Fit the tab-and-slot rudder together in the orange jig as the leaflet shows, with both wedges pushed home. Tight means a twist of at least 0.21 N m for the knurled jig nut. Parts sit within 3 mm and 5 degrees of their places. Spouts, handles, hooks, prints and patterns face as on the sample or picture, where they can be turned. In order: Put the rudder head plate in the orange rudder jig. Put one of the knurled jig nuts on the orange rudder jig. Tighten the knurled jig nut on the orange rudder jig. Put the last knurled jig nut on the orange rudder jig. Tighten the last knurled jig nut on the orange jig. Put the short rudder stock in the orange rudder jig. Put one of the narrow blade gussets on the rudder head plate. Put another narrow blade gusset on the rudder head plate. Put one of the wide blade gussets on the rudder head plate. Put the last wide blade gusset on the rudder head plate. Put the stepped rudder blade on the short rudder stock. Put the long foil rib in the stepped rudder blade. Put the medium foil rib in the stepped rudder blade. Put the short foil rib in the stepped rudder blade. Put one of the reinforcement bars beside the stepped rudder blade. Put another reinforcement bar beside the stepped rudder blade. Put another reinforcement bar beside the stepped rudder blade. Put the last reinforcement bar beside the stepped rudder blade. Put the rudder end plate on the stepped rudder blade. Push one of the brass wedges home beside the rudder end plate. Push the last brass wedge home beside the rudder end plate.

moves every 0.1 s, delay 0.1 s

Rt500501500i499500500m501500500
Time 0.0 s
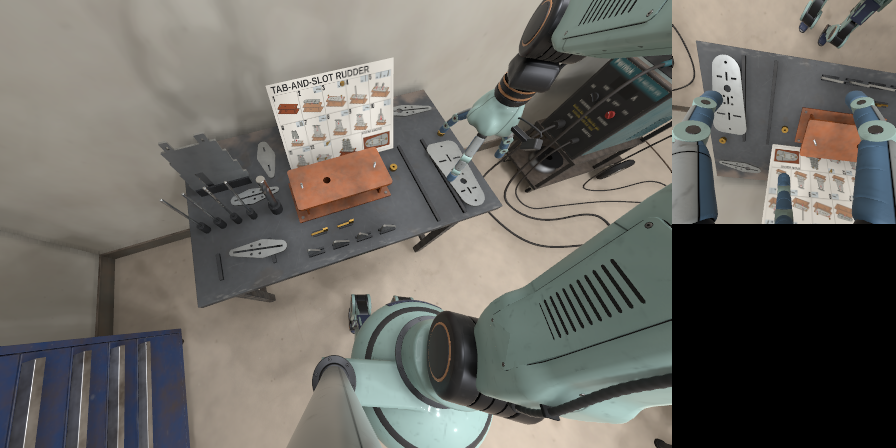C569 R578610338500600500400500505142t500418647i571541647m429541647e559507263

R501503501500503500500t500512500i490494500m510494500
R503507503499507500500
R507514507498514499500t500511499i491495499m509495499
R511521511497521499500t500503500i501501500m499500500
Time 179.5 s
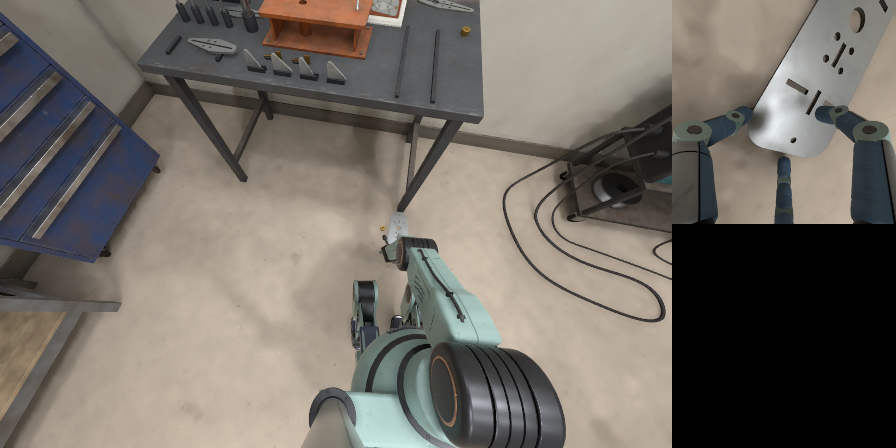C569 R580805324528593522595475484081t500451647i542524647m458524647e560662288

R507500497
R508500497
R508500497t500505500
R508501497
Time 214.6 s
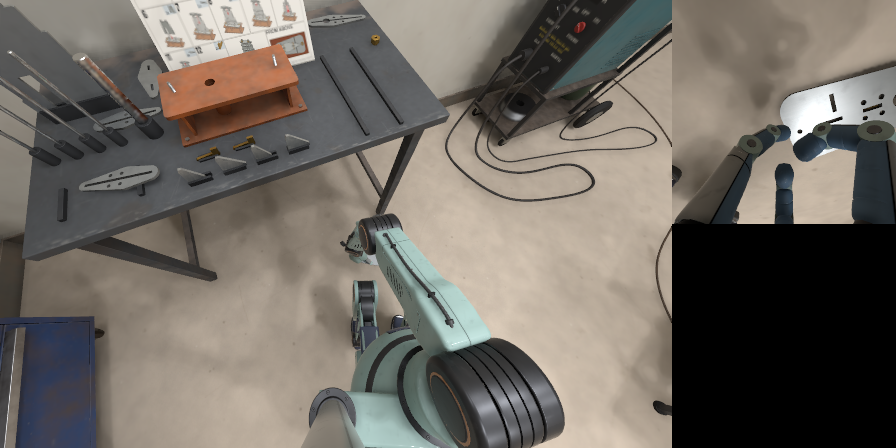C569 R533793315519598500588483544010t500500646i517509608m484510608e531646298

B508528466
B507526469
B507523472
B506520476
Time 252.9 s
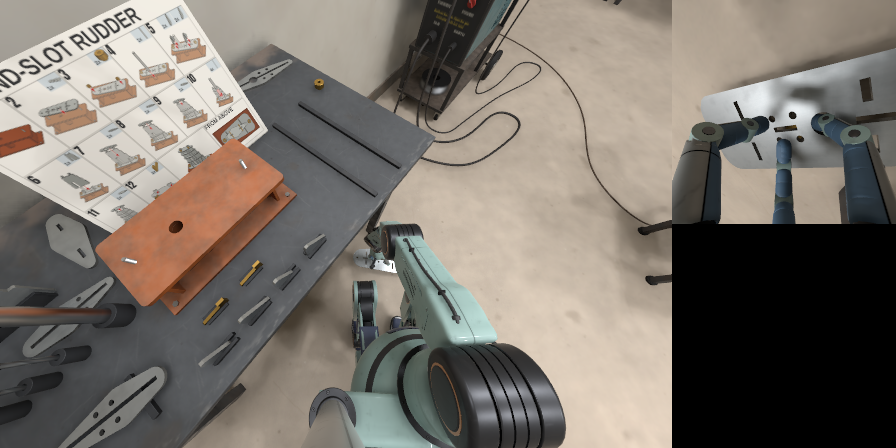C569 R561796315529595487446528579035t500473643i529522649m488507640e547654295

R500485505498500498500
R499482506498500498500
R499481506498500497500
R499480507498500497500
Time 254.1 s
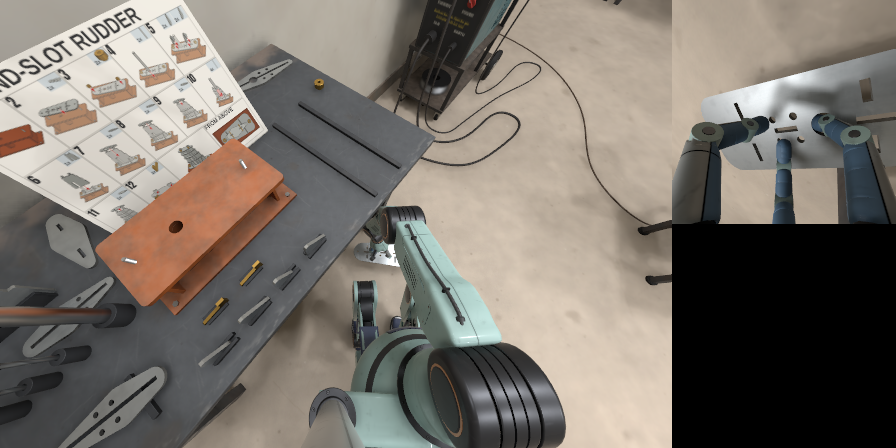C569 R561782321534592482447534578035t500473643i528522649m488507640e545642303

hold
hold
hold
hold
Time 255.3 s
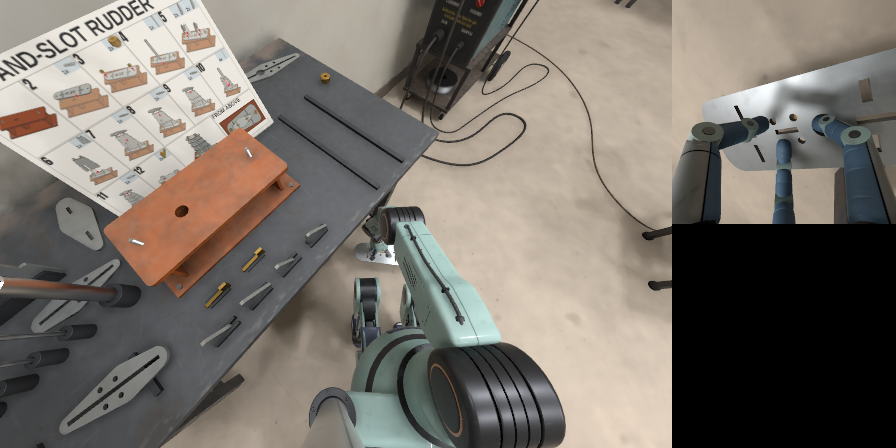C569 R562782320535592482448535577036t500473643i528523649m488507640e545643302

B450481549
B444478555
B440475559
B439474561
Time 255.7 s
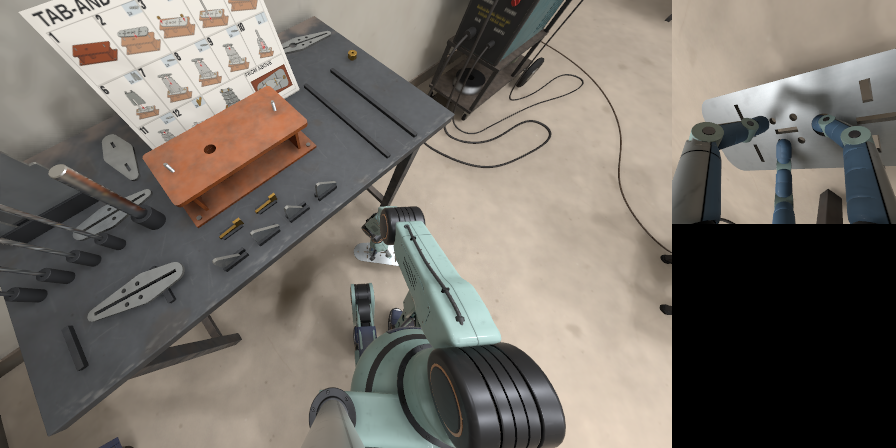C569 R562782320535592482448535577036t500473643i528523649m488507640e545643303

B438474562
B440475560
B442476558
B446478554
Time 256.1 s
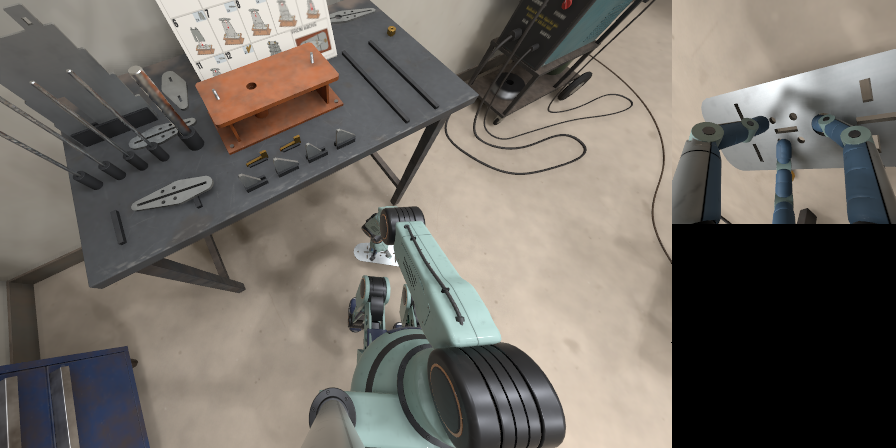C569 R562782321535592482448535577035t500473643i528523649m488507640e545643303

B453482547
B460485539
B468488531
B478491522
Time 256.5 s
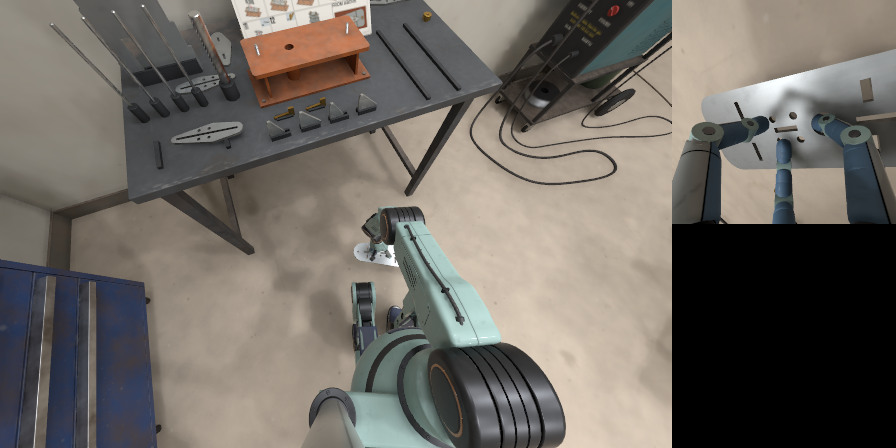C569 R562782321535592482448535577035t500473643i528523649m488507640e545643303

B488495513
hold
hold
hold
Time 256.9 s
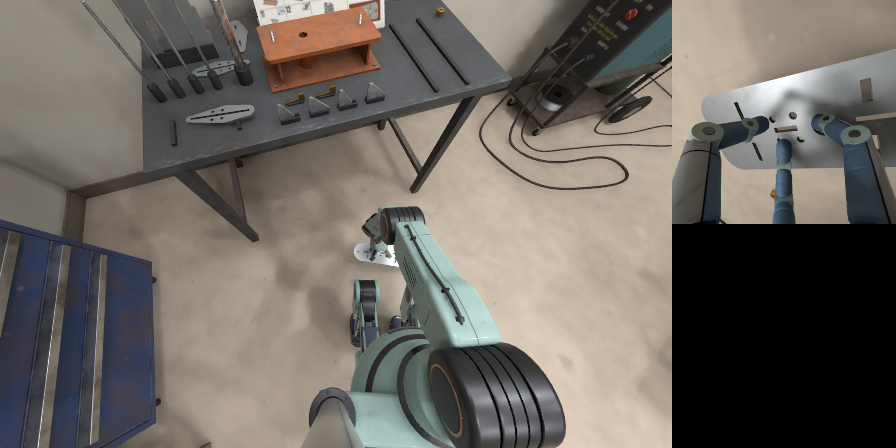C569 R561782321535592482447535577035t500473643i529522649m488507640e545643303

hold
hold
R500500500500500500500
hold
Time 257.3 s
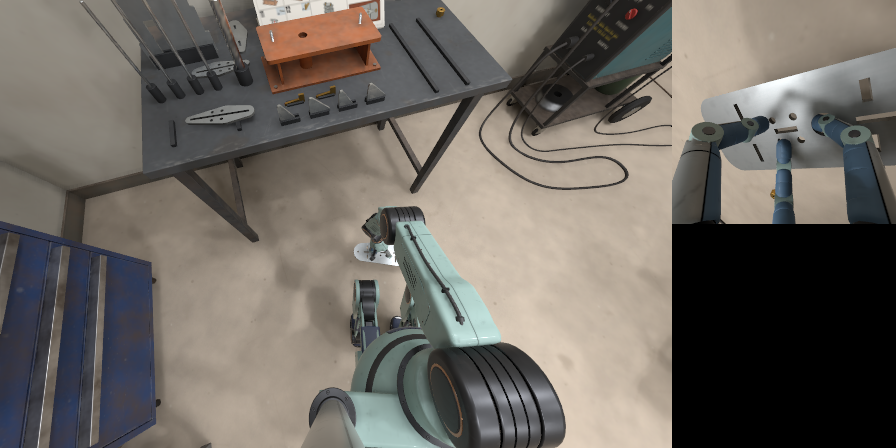C569 R562782321535592482447535577035t500473643i528522649m488507640e545643303

hold
hold
hold
hold
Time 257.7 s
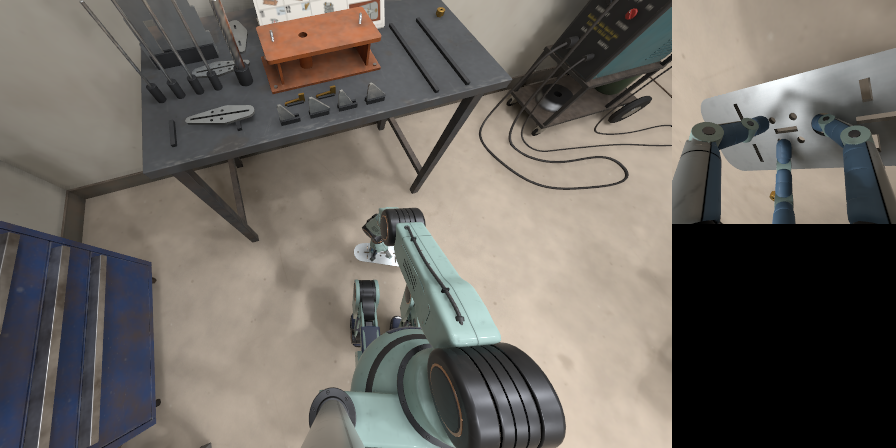C569 R562783321534592482447535577035t500473643i528522649m488507640e545644302

hold
hold
hold
hold
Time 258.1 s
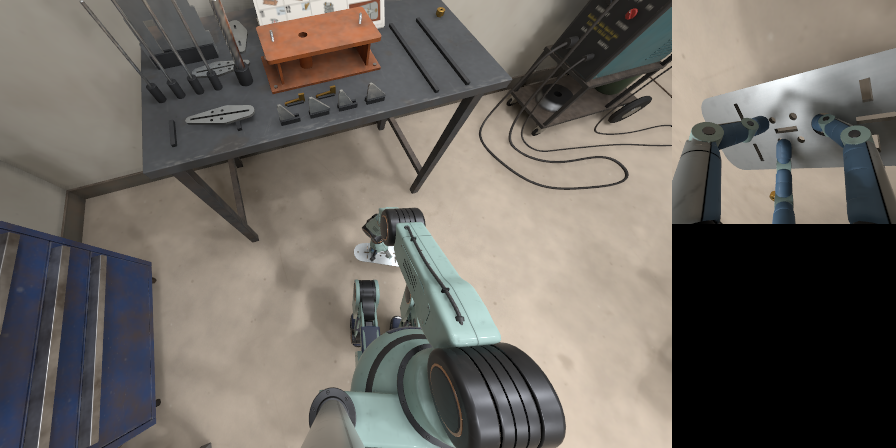C569 R562783320534592482447535577035t500473643i529522649m488507640e545644302

hold
hold
hold
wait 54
R499493503
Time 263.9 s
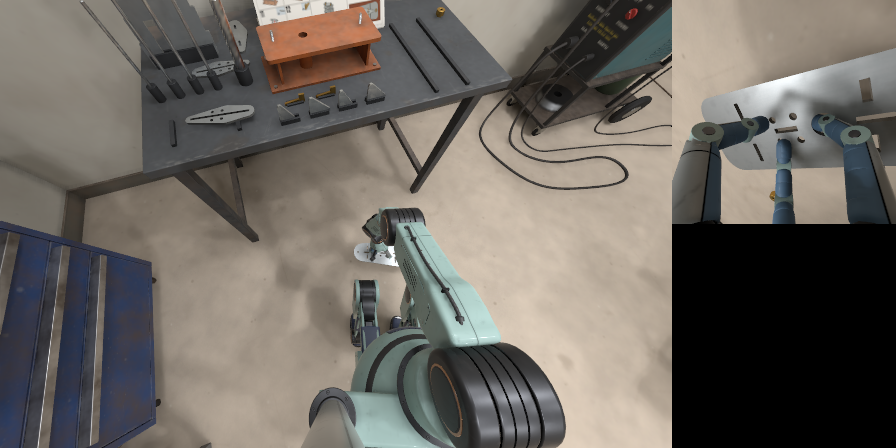C569 R562783320534592482447535577035t500473643i529522649m488507640e545644302

R499489506
R500485509
R500482512
R500479515500500499500
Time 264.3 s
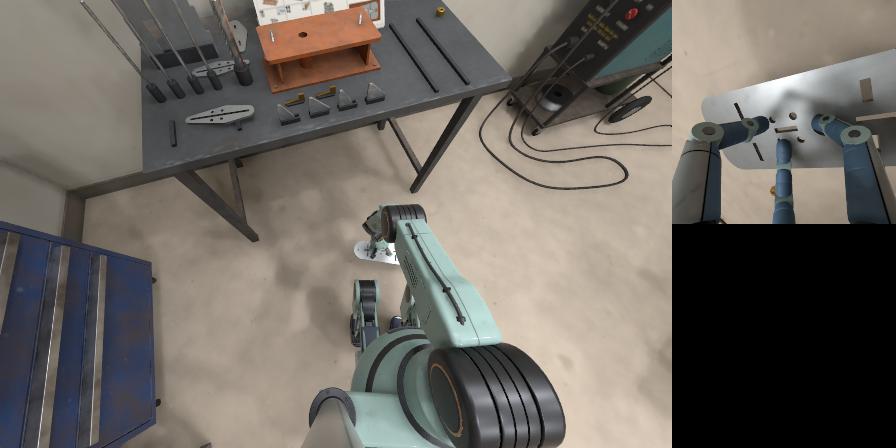C569 R562780323534592482447535577035t500473643i529522649m488507640e545641304

R500475517
R500470519
R500467520500500498500
R500464520
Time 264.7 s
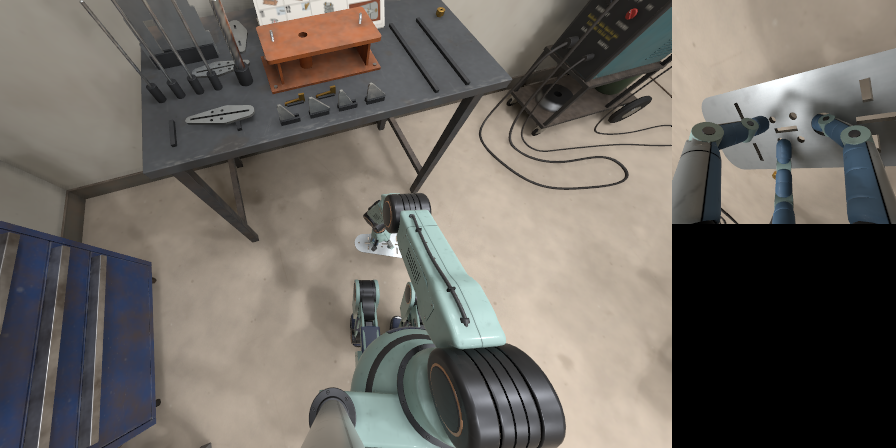C569 R562770331534592483447534578036t500473643i529523649m488507640e546633308

R500463518500500499500
R500461516
R500458514
R500456511
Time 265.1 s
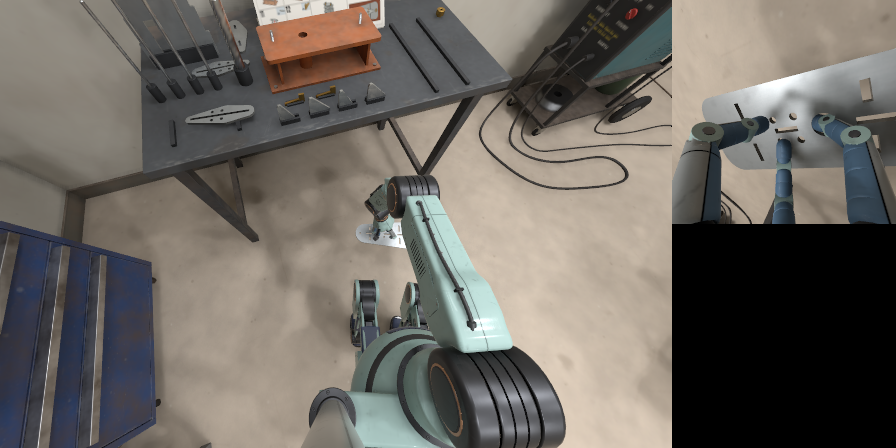C569 R562755338535592483447534578036t500473643i528523649m488507640e546620312

R500455510
R500454507
R500453505500500498500
R499452503
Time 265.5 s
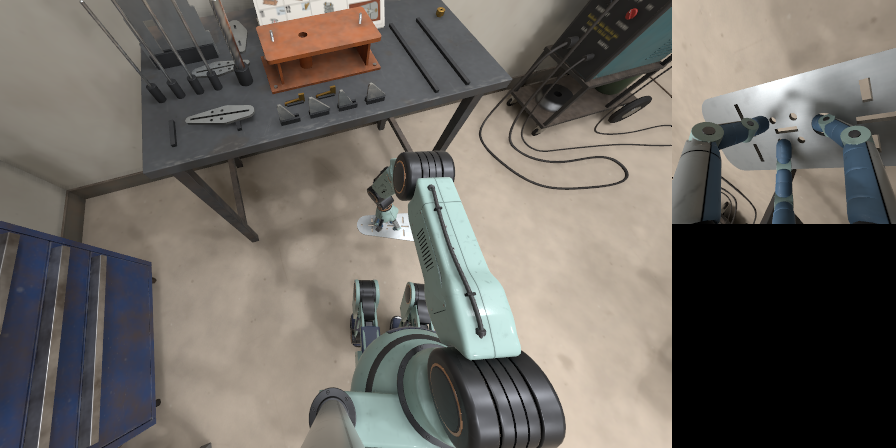C569 R563738342535592483447534578036t500473643i528523649m488507640e546603315

R499451502
R499452501
R500452501
R500451501
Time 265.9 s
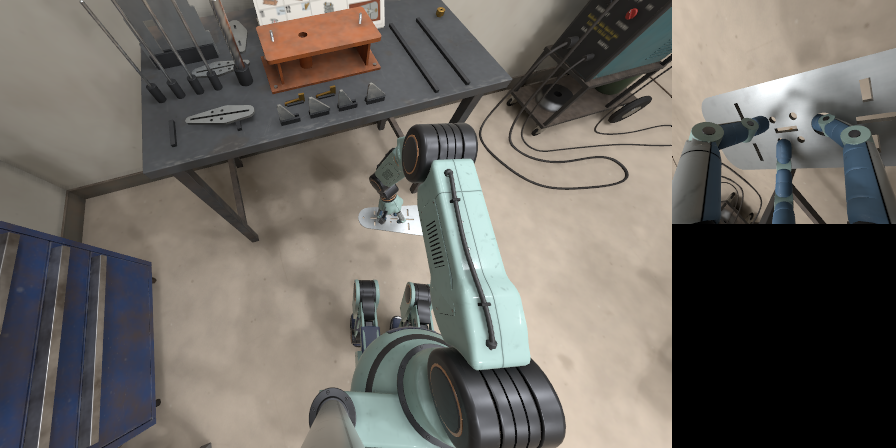C569 R562718343535592484447534578036t500473643i529522649m488507640e546584315

R500451501
R499452501
R499452501
R500452501
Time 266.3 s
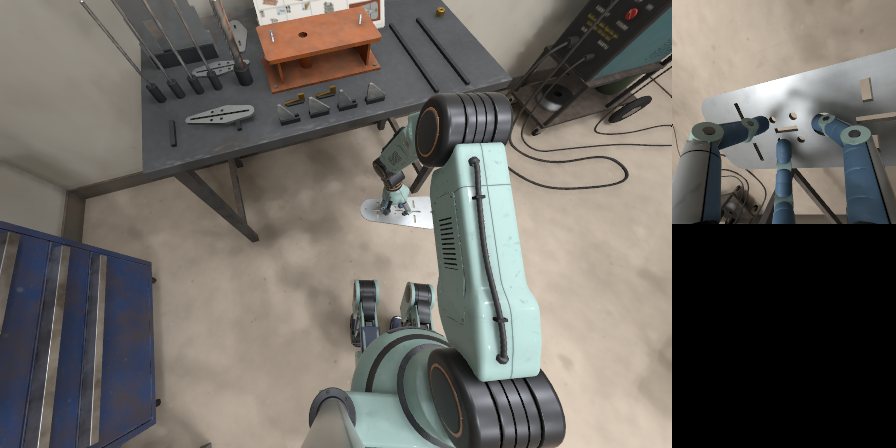C569 R563699343535592484447534578036t500473643i529522649m488507640e547567311

R500451501
R499452501
R499452501
R499452501
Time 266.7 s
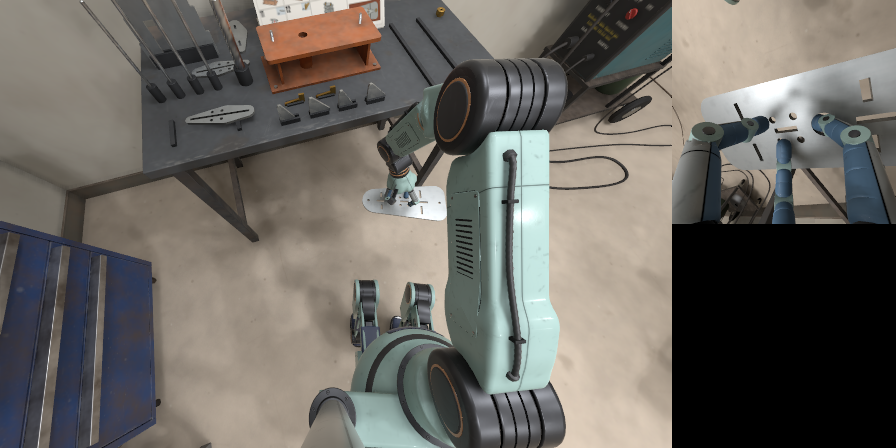C569 R563679343535592484447534578036t500473643i529522649m488507640e547552305

R500452501
R500453501
R499453501
R499455501
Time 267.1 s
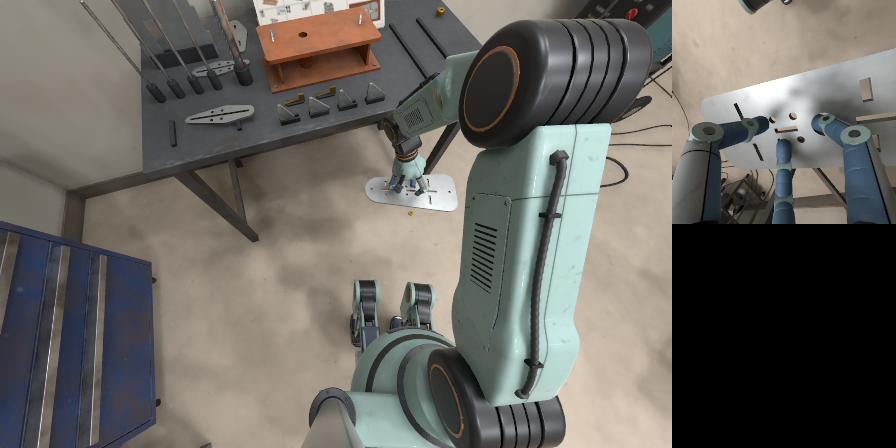C569 R563660344535592484447534578036t500473643i529522649m488507640e548539297

R499459501
R499464500
R499469500
R500475500
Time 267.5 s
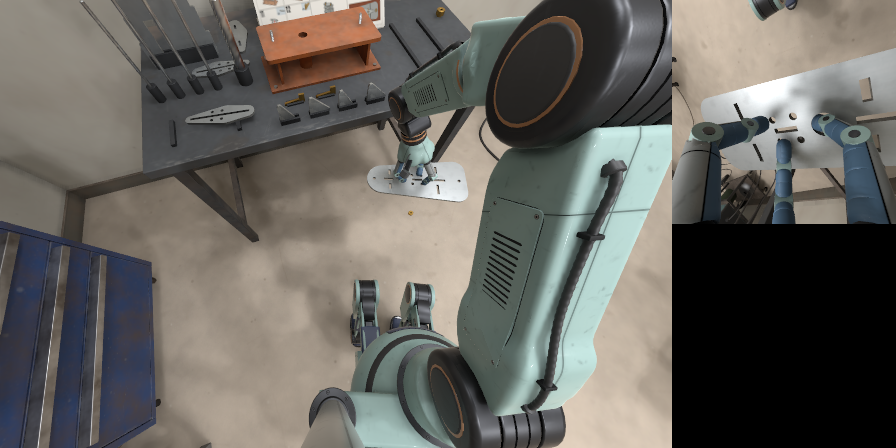C569 R563645344536592484447534578035t500473643i529522649m488507640e549530290

R500480501
R499485501
R499490500
R499493500
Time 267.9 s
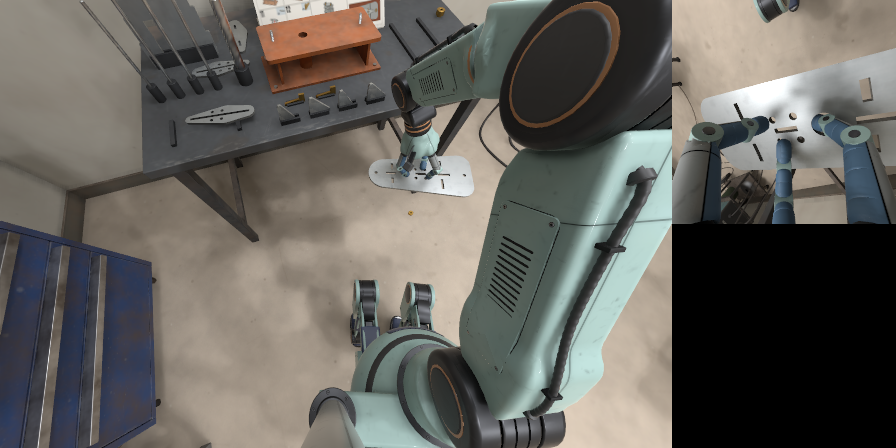C569 R563639344536592483448534578035t500473643i529522649m488507640e549527287

R500494500500500500500
hold
hold
hold
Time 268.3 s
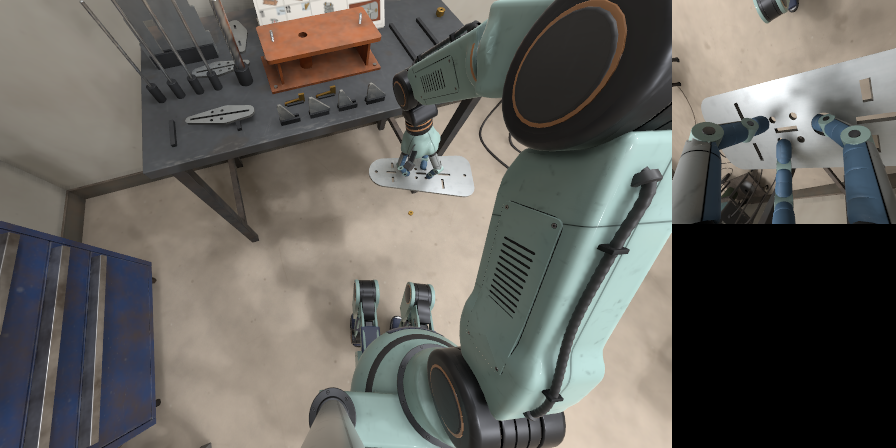C569 R563639344535592483447534578036t500473643i529522649m488507640e549527286

R499495500
hold
hold
hold
hold
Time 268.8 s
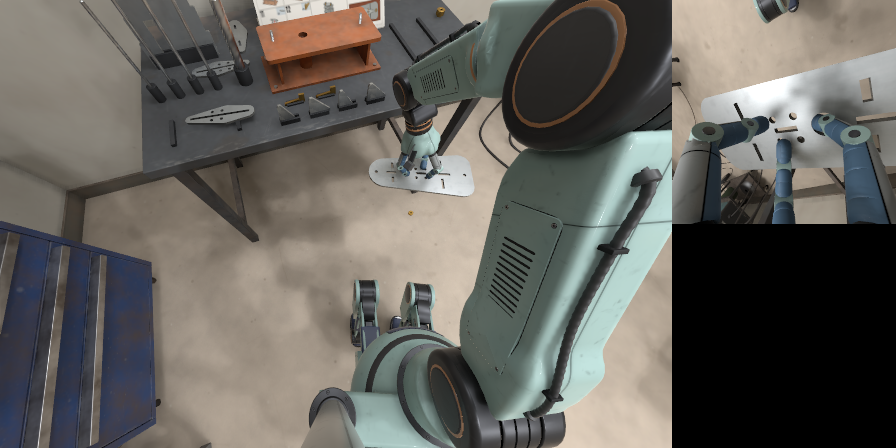C569 R563638344535592483447534578036t500473643i529522649m488507640e549527286

R499492499e499497499
R499487499e499492498
R499482499e499488498
R499478500e499484497
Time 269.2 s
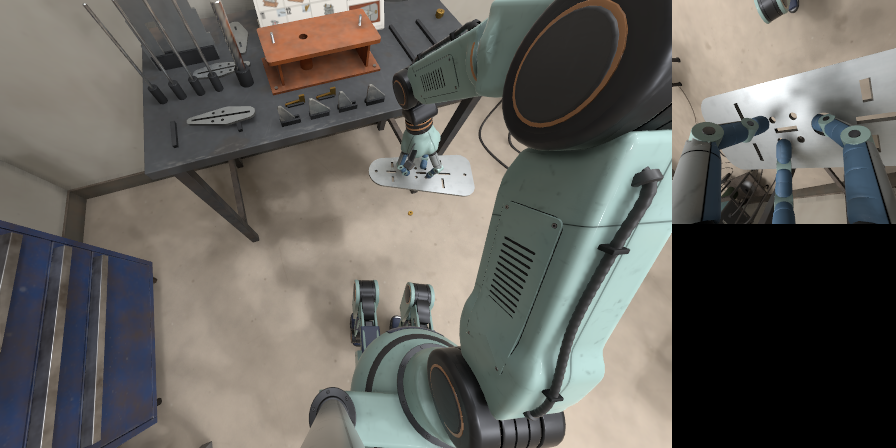C569 R563638345535592483447534578035t500473643i529522649m488507640e549527286

R499474500e499481496
R500470499e499479495
R500471499e499479496
R499472500e498479497
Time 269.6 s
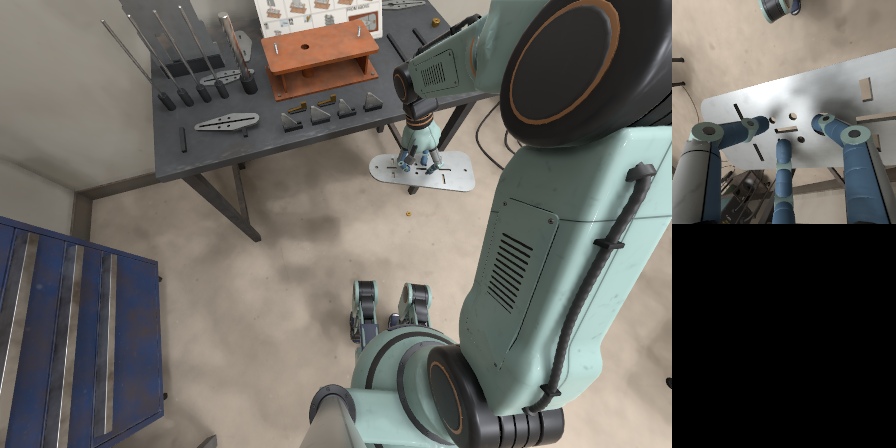C569 R563636347535592483447534578036t500473643i529522649m488507640e549528288

R499475500e498480498
R499475500e498480498
R500475500e499480498
R499476500e499480499
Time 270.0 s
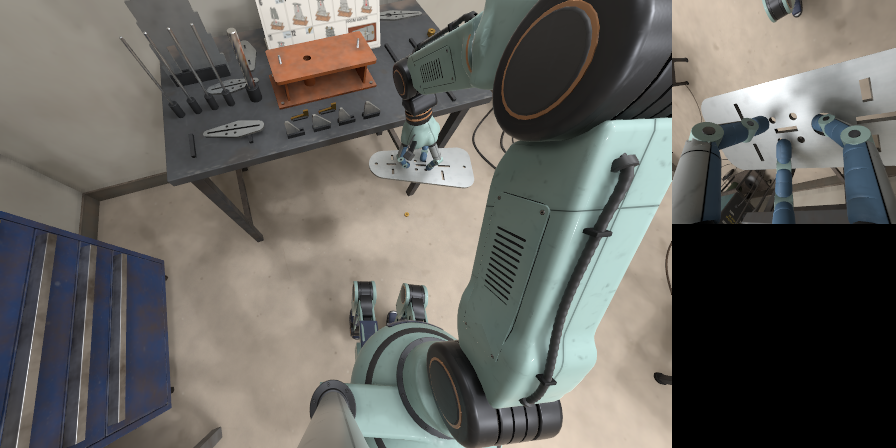C569 R563637351535592483447534578036t500473643i529522649m488507640e549530290

R499476500e498480499
R499476501e499480499
R500475501e499480499
R500476500e499480499
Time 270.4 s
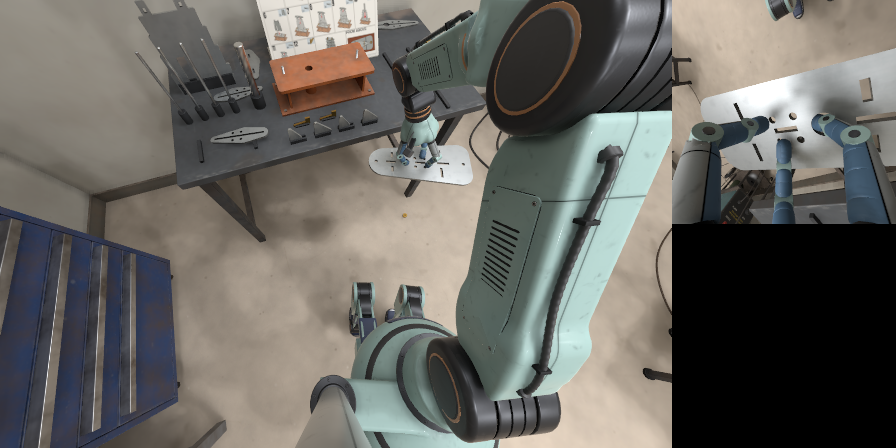C569 R563638354535592483447534578035t500473643i528522649m488507640e549531293

R499475500e499479498
R499475500e499480499
R499477500e499481499
R499477500e499481499
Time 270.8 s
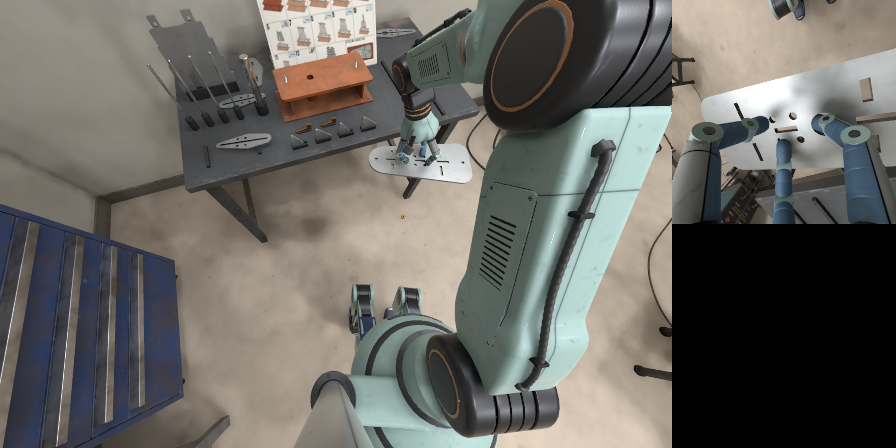C569 R563638355535592483447534578035t500473643i529522649m488507640e549531294

R499477500e499480500
R499475500e499478500
R499474500e499478500
R499473500e499478499
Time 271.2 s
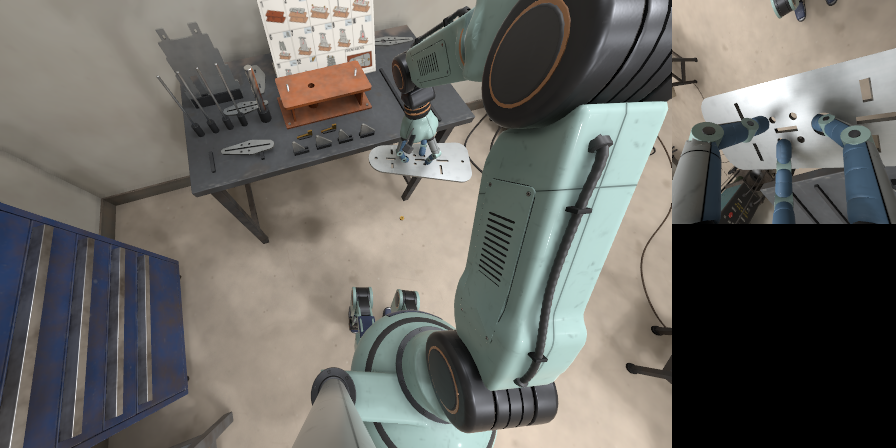C569 R563638356535592484447534578036t500473643i529522649m488507640e549531295

R500474500e499478500
R500476500e499478501
R499475500e499476501
R499476500e499476502
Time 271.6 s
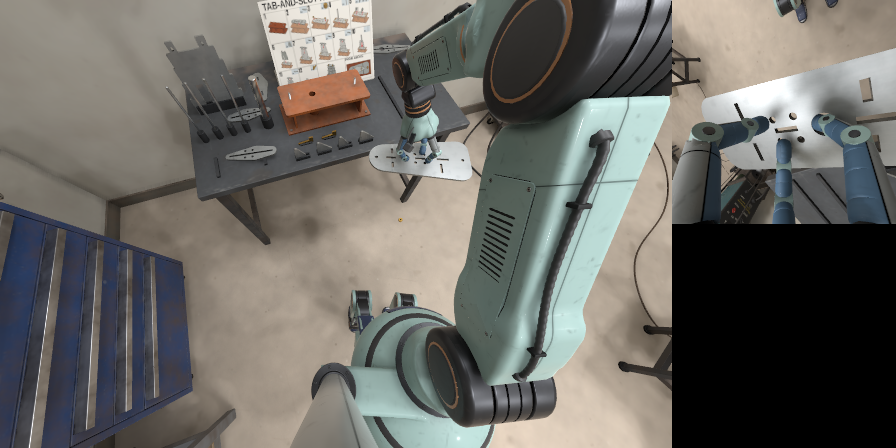C569 R563637357535592484447534578036t500473643i529522649m488507640e549531296

R499480499e498477504
R499486499e499482504
R499491499e499490502
hold
